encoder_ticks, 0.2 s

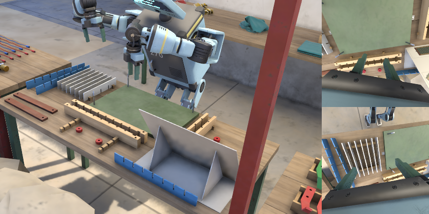R joints 127 69 -64 121 -60 105 -121, 370 -288 269, 1 24 -97, -5 97 23, 110. L joints 134 23 -85 81 103 -104 36, 545 114 243, -1 0 -100, 40 92 0, 48. Torso joints 393. Base. Camera 1728 1021 960, -73 -46 -51, -56 83 5
3498,2831,1319,3430,1364,3243,666,110,3568,2311,1086,2965,3217,865,2459,48,393,0,0,2048

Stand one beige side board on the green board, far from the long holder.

3459,2925,1338,3394,1400,3209,532,110,3544,2260,1067,2890,3189,892,2238,34,393,0,0,2048
